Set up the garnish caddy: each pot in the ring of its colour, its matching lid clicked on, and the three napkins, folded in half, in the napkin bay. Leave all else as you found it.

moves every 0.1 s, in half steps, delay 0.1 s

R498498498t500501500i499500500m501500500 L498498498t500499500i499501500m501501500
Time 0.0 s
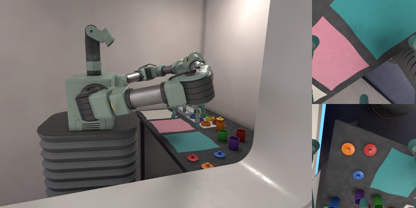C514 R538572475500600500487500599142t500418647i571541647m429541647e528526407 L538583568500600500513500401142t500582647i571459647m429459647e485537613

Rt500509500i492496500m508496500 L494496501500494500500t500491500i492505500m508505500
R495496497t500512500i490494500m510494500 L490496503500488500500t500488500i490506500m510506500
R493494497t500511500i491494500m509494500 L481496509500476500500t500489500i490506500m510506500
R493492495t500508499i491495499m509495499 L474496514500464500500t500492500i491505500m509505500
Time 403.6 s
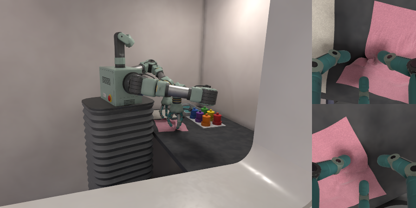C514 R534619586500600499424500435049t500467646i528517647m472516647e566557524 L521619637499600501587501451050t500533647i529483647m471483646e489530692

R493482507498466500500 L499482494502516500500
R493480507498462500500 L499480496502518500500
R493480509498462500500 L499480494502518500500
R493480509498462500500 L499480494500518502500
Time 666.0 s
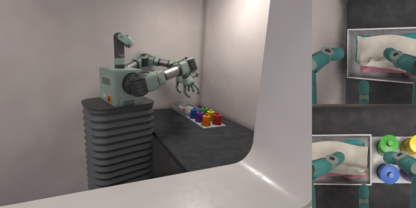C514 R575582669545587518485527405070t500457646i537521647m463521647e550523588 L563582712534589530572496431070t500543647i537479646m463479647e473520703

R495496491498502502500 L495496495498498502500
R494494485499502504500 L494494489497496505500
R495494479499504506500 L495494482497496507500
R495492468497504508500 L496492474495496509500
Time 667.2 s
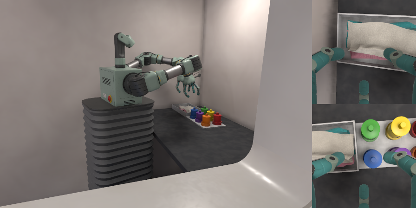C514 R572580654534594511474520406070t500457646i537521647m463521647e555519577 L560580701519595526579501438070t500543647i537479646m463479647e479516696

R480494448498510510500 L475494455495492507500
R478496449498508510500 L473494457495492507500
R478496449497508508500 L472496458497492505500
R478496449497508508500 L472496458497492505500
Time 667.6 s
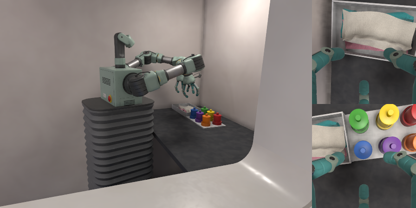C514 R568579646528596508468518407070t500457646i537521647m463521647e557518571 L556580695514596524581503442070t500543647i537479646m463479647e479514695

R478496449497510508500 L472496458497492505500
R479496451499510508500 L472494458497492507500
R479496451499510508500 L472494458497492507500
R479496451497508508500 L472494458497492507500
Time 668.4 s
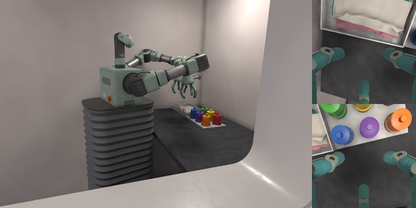C514 R561579630520598504457512410070t500457646i537521647m463521647e561517558 L547579681506598521586506449070t500543647i537479646m463479647e478510693

R479496451497510507500 L472496460497494507500
R477496451497508508500 L472496460497492507500
R477496451497508508500 L472494458497492507500
R477496451497508508500 L472494458497492505500
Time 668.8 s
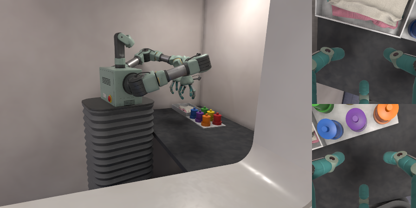C514 R558578622516599501452509413070t500457646i537521647m463521647e562517552 L543579675502598519588508453070t500543647i537479646m463479647e478509692

R479496451497510507500 L472496458497492505500
R479496455497510507500 L474496461499492504500
R480496459497508507500 L477496467499494504500
R483496466497506507500 L480496473499496504500
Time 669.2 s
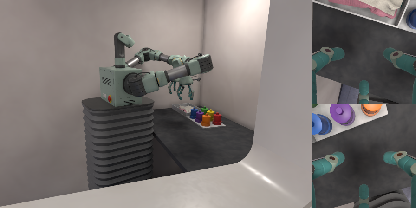C514 R554578614512599499447506415070t500457646i537521647m463521647e563517546 L539578668498598518590509457070t500543647i537479646m463479647e479508691

R486496472497504505500 L482496476499496504500
R489498477499504504500 L485498482
R491498483498504502500 L488498486498496502500
hold
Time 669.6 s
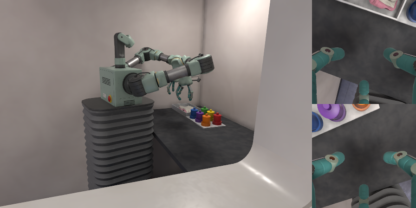C514 R552578609509600498445503417070t500457646i537521647m463521647e563517542 L536578664496598517591511459070t500543647i537479646m463479647e479507690

R495498495
hold
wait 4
R496498503 L498498500
hold
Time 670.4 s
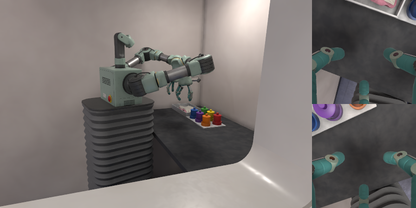C514 R551578607508600497444502418070t500457646i537521647m463521647e563517541 L535578663495599516591512460070t500543647i537479646m463479647e480507690

hold
hold
L496498501
hold
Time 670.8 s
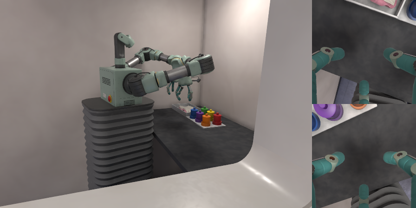C514 R551578608508600497443502418070t500457646i537521647m463521647e563517541 L535578663495599516591512460070t500543647i537479646m463479647e480507690

hold
hold
hold
hold
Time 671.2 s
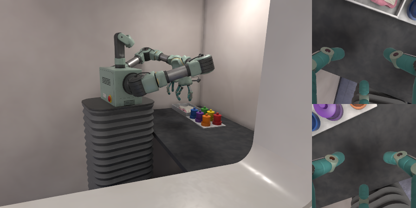C514 R551578608508600497444502418070t500457646i537521647m463521647e563517541 L535578663495599516591512460070t500543647i537479646m463479647e479507690

hold
hold
hold
hold
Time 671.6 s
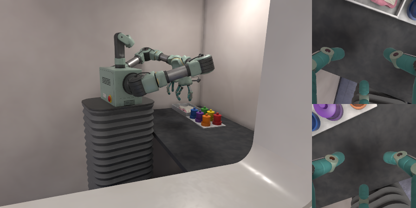C514 R551578608508600497444502418070t500457646i537521647m463521647e563517541 L535578663495599516591512460070t500543647i537479646m463479647e479507690

done
